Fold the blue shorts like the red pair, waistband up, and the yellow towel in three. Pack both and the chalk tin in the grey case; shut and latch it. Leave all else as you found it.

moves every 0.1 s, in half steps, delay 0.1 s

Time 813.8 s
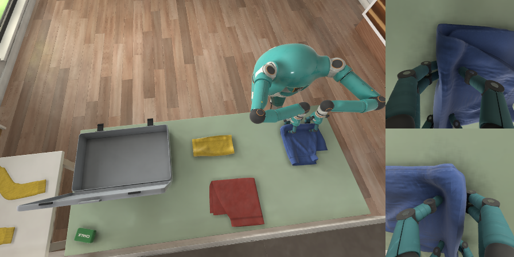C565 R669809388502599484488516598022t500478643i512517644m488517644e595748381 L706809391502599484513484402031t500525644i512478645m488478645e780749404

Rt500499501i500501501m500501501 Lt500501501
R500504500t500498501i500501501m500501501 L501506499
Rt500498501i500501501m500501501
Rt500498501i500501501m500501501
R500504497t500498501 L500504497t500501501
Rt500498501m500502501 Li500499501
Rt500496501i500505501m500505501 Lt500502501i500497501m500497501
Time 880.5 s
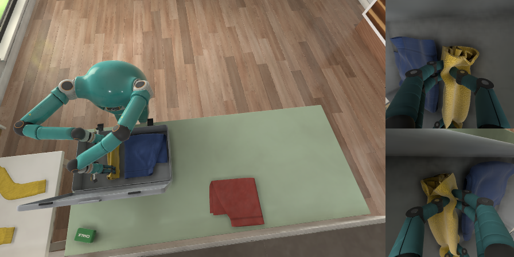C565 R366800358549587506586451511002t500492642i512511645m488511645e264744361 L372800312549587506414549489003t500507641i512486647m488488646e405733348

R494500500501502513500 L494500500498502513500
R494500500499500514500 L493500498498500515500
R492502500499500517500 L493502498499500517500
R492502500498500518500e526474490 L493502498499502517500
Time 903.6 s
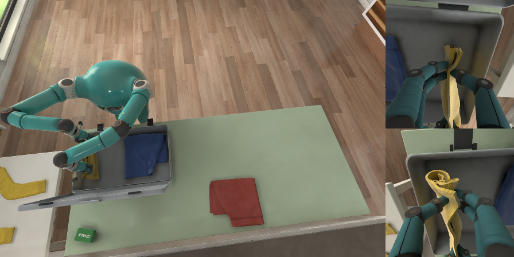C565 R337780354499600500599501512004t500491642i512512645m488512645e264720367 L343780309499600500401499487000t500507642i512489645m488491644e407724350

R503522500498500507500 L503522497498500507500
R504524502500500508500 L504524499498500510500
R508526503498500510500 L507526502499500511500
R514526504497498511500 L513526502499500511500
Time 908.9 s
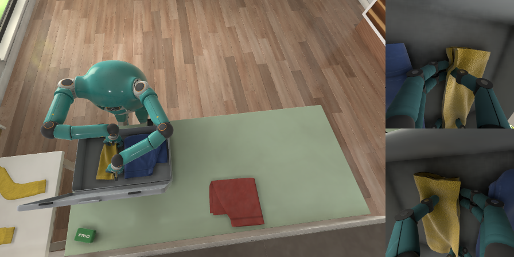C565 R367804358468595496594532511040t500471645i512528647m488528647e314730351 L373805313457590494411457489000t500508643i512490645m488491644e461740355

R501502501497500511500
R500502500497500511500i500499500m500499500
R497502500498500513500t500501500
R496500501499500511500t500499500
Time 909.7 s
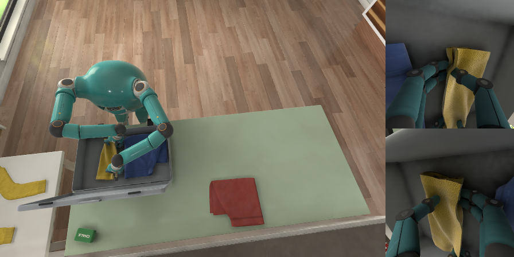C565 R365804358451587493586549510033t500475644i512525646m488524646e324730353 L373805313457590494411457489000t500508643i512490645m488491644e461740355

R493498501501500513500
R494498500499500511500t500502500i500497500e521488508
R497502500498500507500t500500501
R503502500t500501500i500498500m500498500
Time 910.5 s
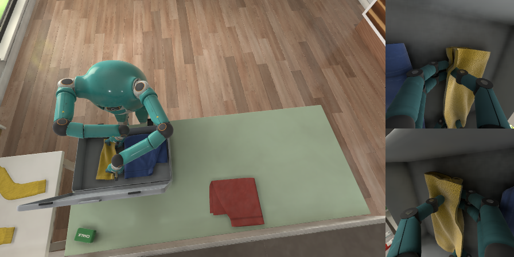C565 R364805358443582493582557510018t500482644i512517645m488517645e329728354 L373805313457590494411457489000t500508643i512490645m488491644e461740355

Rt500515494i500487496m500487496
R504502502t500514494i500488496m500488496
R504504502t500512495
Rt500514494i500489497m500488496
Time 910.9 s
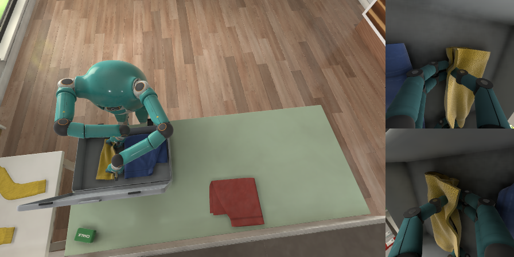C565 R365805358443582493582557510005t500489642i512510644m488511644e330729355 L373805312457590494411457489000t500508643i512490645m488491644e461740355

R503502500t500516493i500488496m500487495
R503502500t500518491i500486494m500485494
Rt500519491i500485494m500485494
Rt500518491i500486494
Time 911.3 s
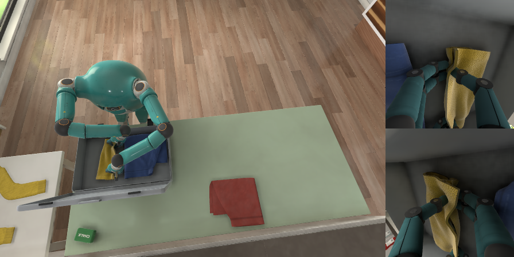C565 R366805358443582492582557510003t500490643i512510645m488510645e331729355 L373805313457590494411457489000t500508643i512490645m488491644e461740355

Rt500519490i500485493m500484493
hold
Rt500520489i500484493m500483492
Rt500521488i500483492m500482492
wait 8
R500494500500500497500 L500494500
R497488500502500493500 L497490500501500499500
R494484500503500489500 L494484500502500496500
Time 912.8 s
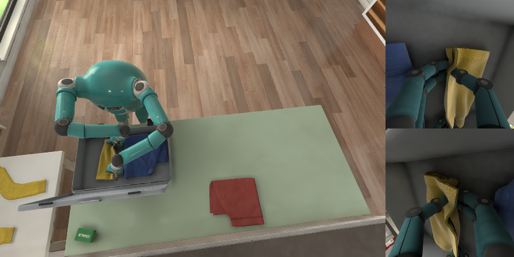C565 R366805358445583493583556510002t500490643i512509645m488510645e330729355 L373804313457590494411457489000t500508643i512490645m488491644e461740355

R493480498502500485500 L492480500
R490476498502500482500 L492478500500500494500
R489472499502500482500i500483492 L489476499500500494500
R486472499502500482500 L487474498502500493500
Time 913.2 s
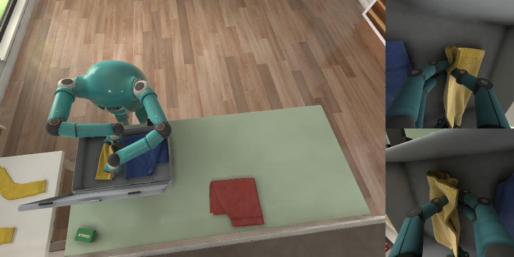C565 R364800358455589494589545511002t500490643i512509645m488510645e322726353 L372800313461592495409460489000t500508643i512490645m488491644e459738354

R485472498502500482500 L485472498502500490500
R482470498504500483500e445478504 L479470497502500487500e462470488
R479470497504500486500 L479470497501500486500
R478470496502500485500 L478470496501500486500
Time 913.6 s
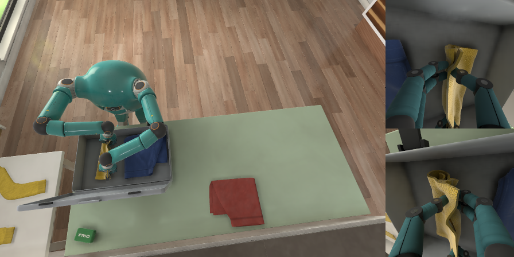C565 R361794358467594496594533511002t500491643i512509645m488510645e309722353 L368794312468595496406468488000t500508643i512490645m488491644e453733352

R476472497502500485500 L476472497502500487500
R473476497502500487500 L473476497502500487500
R473476497502500487500 L473476497501500486500
R472478496502500487500 L472476496502500485500
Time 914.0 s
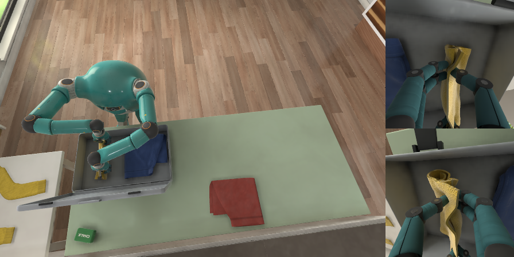C565 R356788357478598497597522512002t500491642i512509645m488510645e297719355 L363788311478597498403477488000t500508642i512490645m488491645e443728350

R470478497502500487500 L469478495501500486500
R468482497502500487500 L468480497501500486500m500517492
R469482495502500487500 L469482495502498487500
R466484495501500489500 L468484494501500489500
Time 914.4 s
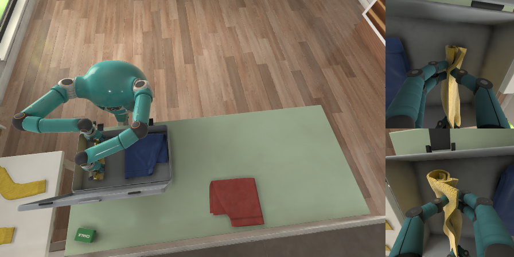C565 R349784356488599499599512512002t500491642i512510645m488510645e284719358 L356783311488599499401488488000t500507642i512490645m488491645e430725348

R466486495501500489500 L468486497501500489500
R470488497502500490500 L469488498501500489500t500480488
R473490497502500490500t500520489e456498523 L472492496500500492500
R478494496 L478494496500500494500
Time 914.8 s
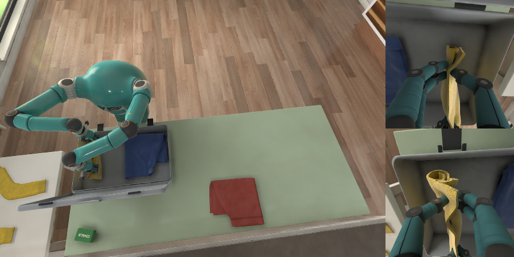C565 R343781355496600500599504512002t500491642i512510645m488510645e272719362 L350781310497600500401497488000t500507642i512490645m488491645e417723349

R482496498502500496500m500481491 L483494499500500494500
R492498500500498497500 L492498500
hold
R500500500500500500500 L501500499
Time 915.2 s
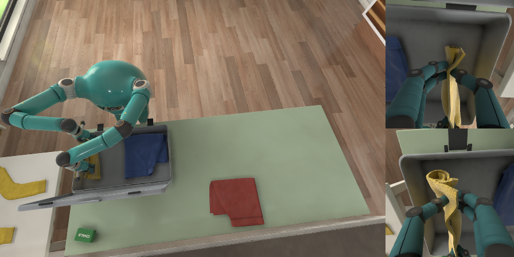C565 R340780355499600500599501513002t500491642i512510645m488510645e266719365 L347780309500600500401500488000t500507642i512490645m488491645e410723350

hold
R500500500
hold
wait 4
R500506500500500503500 L500506500500500503500
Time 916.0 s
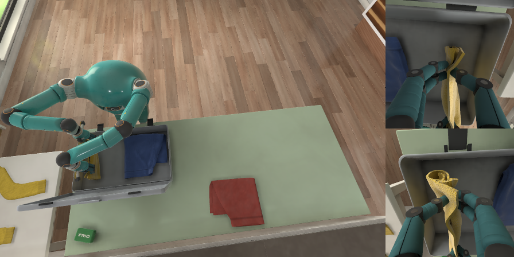C565 R340780355499600500599500512002t500491642i512510645m488510645e266719365 L347780309500600500401500488000t500507642i512490645m488491645e410723350

R500514500500500506500 L500514500500500506500
R503520500498500507500 L501522499500500508500
R503524500498500510500 L503526500498500510500
R506528500498500513500 L506528500498500513500
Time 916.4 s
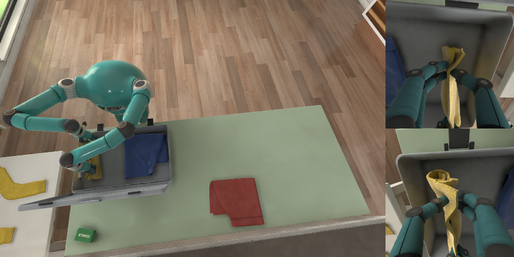C565 R340783355495600499599505512002t500491642i512510645m488510645e268720364 L347783309495600500401495488000t500507642i512490645m488491645e413725349

R510530502499500514500 L510530502499500514500
R515528502498500513500 L517528501498500513500
R521526503499500511500 L523526501498500513500
R525524504499500511500 L524524503498500513500
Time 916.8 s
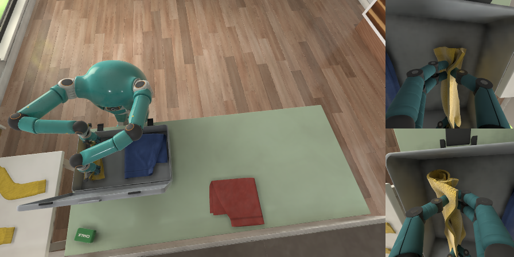C565 R342789355486599498598515512002t500491642i512510645m488510645e276722360 L349789310486599498402485488000t500507642i512490645m488491645e422728347

R527524503498500513500 L525524504499500511500
R527522503497500511500 L527522503499500511500
R527520503498500510500 L527520503499500511500
R527520503498500510500t500521488e552500489 L527520503499500511500e545506505
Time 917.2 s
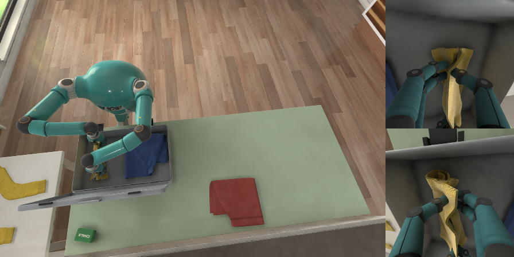C565 R348794356477597497597523512002t500491643i512509645m488510645e287723355 L355794310477597497404477488000t500508642i512490645m488491645e433731347

R528518504499500511500 L528520504499500511500
R528518504499500511500 L528518504499500511500
R530518503498500510500 L530518503498500510500
R530516503498500510500 L530516503498500510500
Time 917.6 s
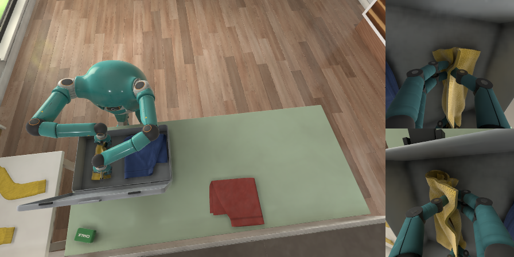C565 R354799357469595496594531511002t500491643i512509645m488510645e299724353 L361799311469595496406469488000t500508643i512490645m488491645e443734349

R530516503500500508500 L531516505498500510500
R531516505500500508500 L531516505499500511500
R531514505498500510500 L530516503501500510500
R530512503498500510500 L530512503500500508500
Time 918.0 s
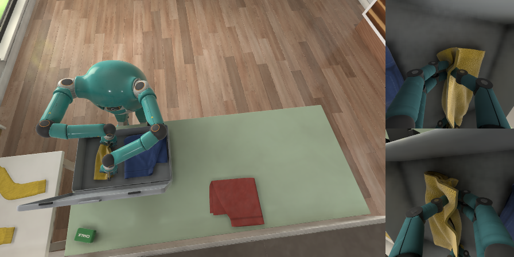C565 R360802357462593496592538511002t500491643i512509645m488509645e310727352 L367802312462592495409461488000t500508643i512490645m488491645e453737351

R525510504498500507500 L527510503498500507500
R520508504500500506500 L521508503500500506500
R515504502 L515506502500500506500
R508502500500500503500 Lt500479488
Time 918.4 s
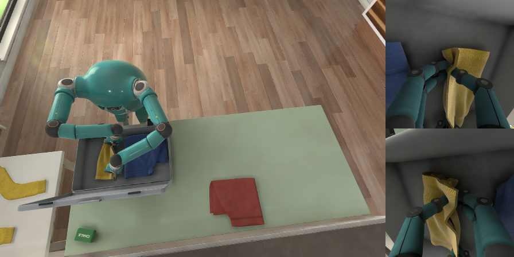C565 R365804358457590495590543511002t500491643i512509645m488509645e319729352 L372804313457590495411457488000t500508643i512490645m488491645e460739354

hold
hold
hold
R500500500501498499500t500515493i500488495m500488494
Rt500502499i500499499m500499499
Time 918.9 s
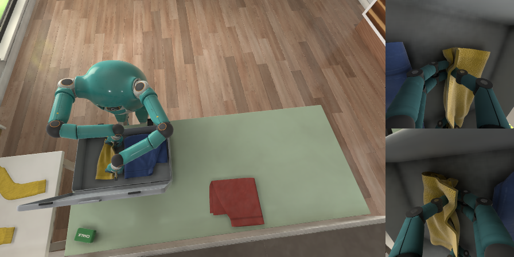C565 R366804358457590495589544510002t500491643i512509645m488509645e321729352 L373804313456590494411456488000t500508643i512490645m488491645e462740355

R500500500500500497500t500492502i500507501m500507501
Rt500489502i500510501m500510501
Rt500489503
R500498500t500490502i500508501m500508501
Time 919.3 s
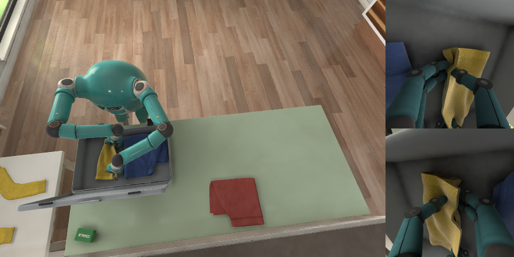C565 R366804358458591495590542511013t500485644i512515646m488515646e320729352 L373804313456590494411456488000t500508643i512490645m488491645e462740355

R503498500t500495500m500505500
R503498500t500496500i500505500m500505500
Rt500497500i500504500
R500498500t500496500i500504500m500504500
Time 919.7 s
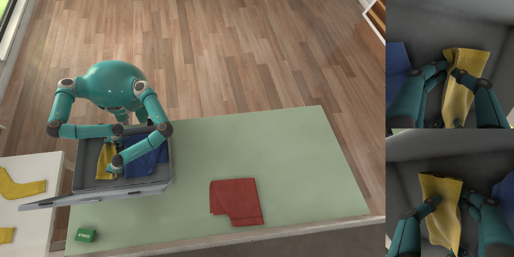C565 R366804358458591495590542511029t500476645i512522647m488522647e320729352 L373804313456590494411456488000t500508643i512490645m488491645e461740355

Rt500496500i500504500m500504500
R503498500t500495500i500505500m500505500
R504498499
R508496491500500503500t500496500i500504500m500504500
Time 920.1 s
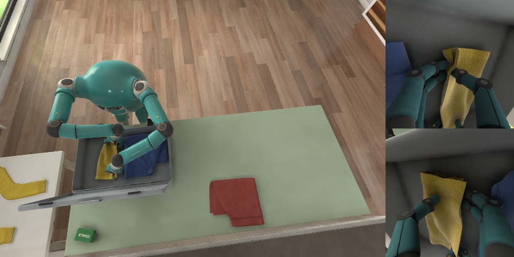C565 R367803358458591495590542511038t500472646i512527647m488527647e320729352 L373804313456590494411456488000t500508643i512490645m488491645e461740355

R511494482500500506500
R510494472500500506500e518494505
R508498466
R505500463
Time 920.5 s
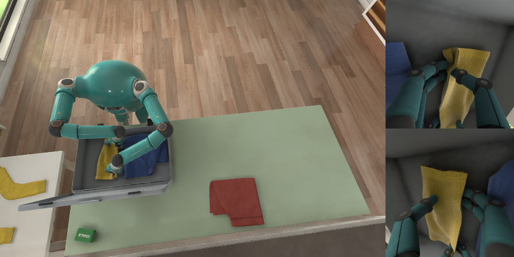C565 R368802355455589495589545511045t500468646i512530647m488531647e324728353 L373804313456590494411456488000t500508643i512490645m488491645e461740355

R505500463
R503500465
R505500466
R505502469
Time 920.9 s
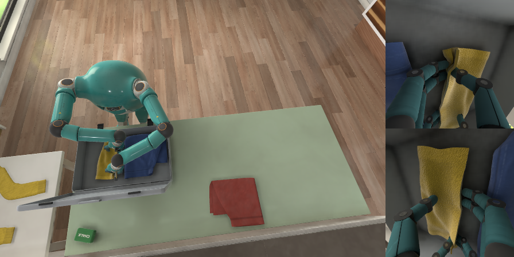C565 R370802347455589495588545511046t500468646i512531647m488531647e324730353 L373804313456590494411456488000t500508643i512490645m488491645e462740355

R503502476
hold
R500500497
hold
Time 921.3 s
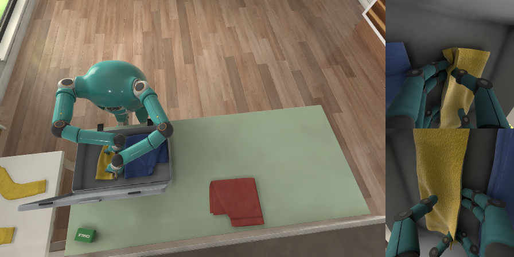C565 R370802342455589495589545511046t500468646i512531647m488531647e325731353 L373804313456590494411456488000t500508643i512490645m488491645e462740355

hold
R501504499500500492500t500503500i500498500m500498500
R500508497501500483500t500506499i500495499m500495499
R500508497501500480500t500503500i500498500m500498500
R500508497501498480500t500507498i500494499m500494499
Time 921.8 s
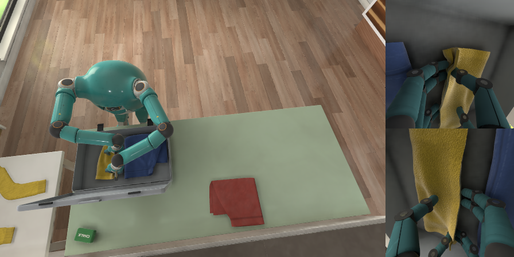C565 R371803341461592495591540511042t500470645i512529646m488529647e322731352 L373804313456590494411456488000t500508643i512490645m488491645e462740355

R500508497502500485500t500499500i500500501m500500501
R499508499501500489500t500500501
R500506500500500492500t500497501m500501500e486496499
R500506500502500493500
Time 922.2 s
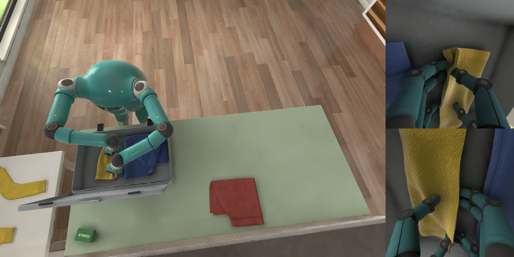C565 R371805341472596496595529512037t500473645i512527647m488527647e315732351 L373804313456590494411456488000t500508643i512490645m488491645e462740355

R497506500502500493500
R497508500500500492500i500499500
L500500500
hold
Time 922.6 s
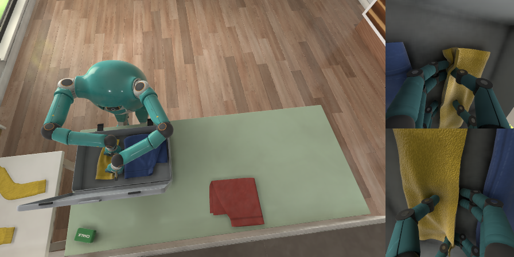C565 R371807341477597497597523512039t500471645i512527647m488527646e312732350 L373804313456590494411456488000t500508643i512490645m488491645e461739355

Rt500501500
Ri500500499
Ri500499499
R497504500t500504499i500496499m500498500
R497504500t500508498i500493499m500494499
R496504498t500503500i500498500m500498500
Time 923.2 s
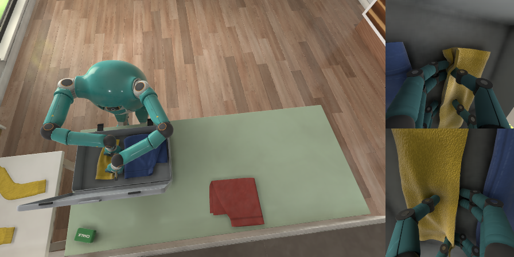C565 R370807341478597497597522512037t500473645i512526646m488527646e311733350 L373804313456590494411456488000t500508643i512490645m488491645e462739355

R494504500t500504500i500498500m500497500
R494502500t500513496i500491498m500490498
R494504500t500523491i500483495m500482495
R496504498t500525489i500480493m500480493
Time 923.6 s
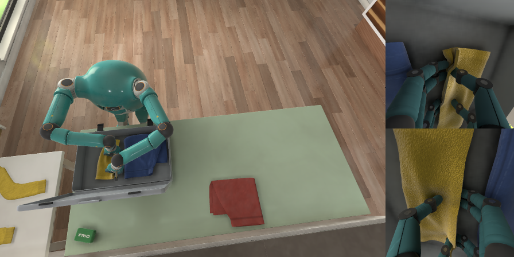C565 R370807341478597497597522512025t500479644i512521646m488522646e310733350 L373804313456590494411456488000t500508643i512490645m488491645e462739355

R497504500i500484494m500484494
R494502500t500510496i500489496m500490497
R492502500t500508497i500490497m500492498
R492504500
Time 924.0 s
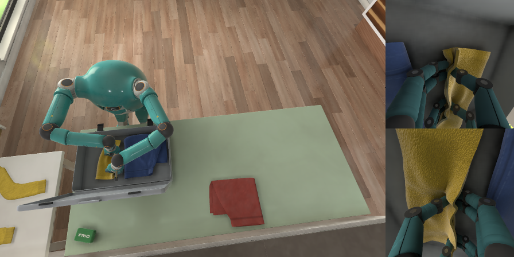C565 R369807341478598497597522512001t500493640i512511643m488511643e310733350 L373804313456590494411456488000t500508643i512490645m488491645e462739355

Rt500512495i500487496m500489497
R493504501t500514494i500486495m500487496
R492502500t500515493i500485494m500486495
R493504498t500517492i500483493m500485494
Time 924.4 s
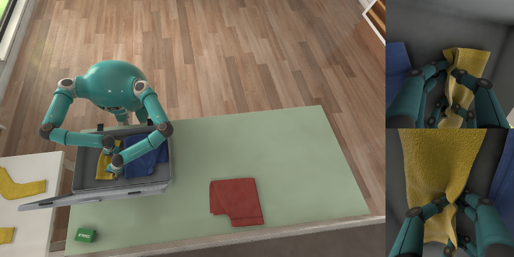C565 R368807341478598496597522512001t500493641i512511644m488511644e309733350 L373804313456590494411456488000t500508643i512490645m488491645e462739355

Rt500517490i500482492m500484493
hold
Rt500517490m500483493
R496506501
hold
R496504501
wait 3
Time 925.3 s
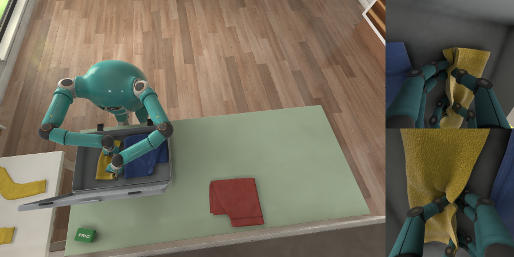C565 R368807340478598496597522512000t500494641i512511645m488510644e308733350 L373804313456590494411456488000t500508643i512490645m488491645e462739355

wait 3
R496500501501500501500 L499496499500500497500
R496492501501500504500 L496490498500500492500
R493484501 L493484498501502489500
R493476501501500504500i500482492 L492480500502502487500
R492470500500500506500t500518490 L490476498502500485500
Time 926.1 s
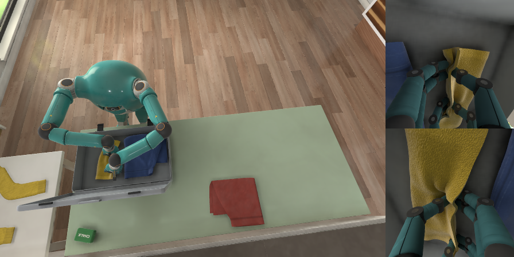C565 R367806340477597497596524512000t500494641i512511645m488510644e309732350 L372802313461592495409460489000t500508643i512490645m488491645e459738354

R492470500500500506500i500482492 L487474498502500482500
R487470498 L485472498502500485500
R485470498500500497500i500481492 L482472498502500487500m500517492
R482470498502500493500m500483492 L482472498501500489500
